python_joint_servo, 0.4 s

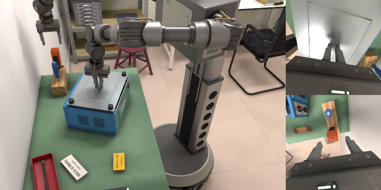R joints 111 34 -133 67 -67 27 51, 618 -432 273, 0 0 -100, 94 -33 0, 75. L joints 97 -16 -116 72 -65 15 49, 502 -82 179, 0 0 -100, 76 -65 0, 14. Torso joints 835. Base. Camera 838 907 1040, -38 -64 -67, -87 50 2
right.servo_j([1.934, 0.601, -2.325, 1.176, -1.178, 0.478, 0.892])
right.gripper.move(0.075)
left.servo_j([1.688, -0.282, -2.025, 1.249, -1.141, 0.255, 0.853])
left.gripper.move(0.014)
torso.move(0.835)
base.move(0.000, 0.000, 0.000)

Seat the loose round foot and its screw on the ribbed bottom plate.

left.servo_j([1.667, -0.287, -2.036, 1.235, -1.131, 0.243, 0.846])
left.gripper.move(0.012)
